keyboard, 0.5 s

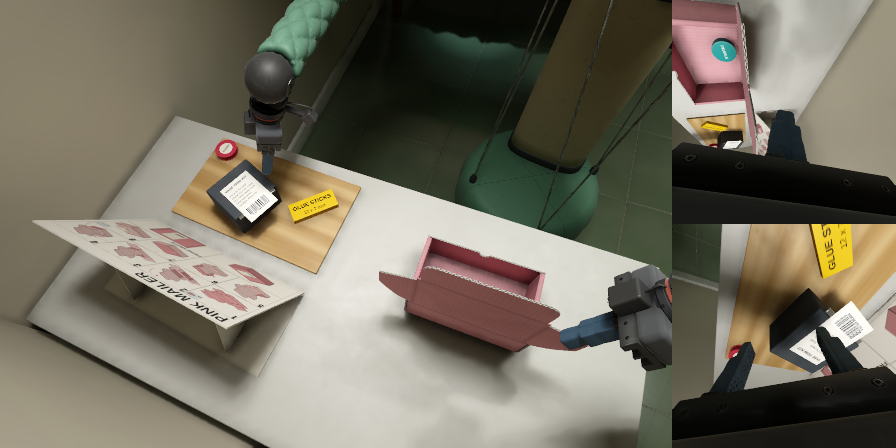R -225 742 556, -27 96 -7, 18 -2 -98, 76. L 259 591 116, -60 80 -10, -36 -37 -85, 0. Base. Camera 1671, -8 89 45, 100 9 0

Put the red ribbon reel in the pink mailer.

R> a90 f23 w72 i1 e17 l1
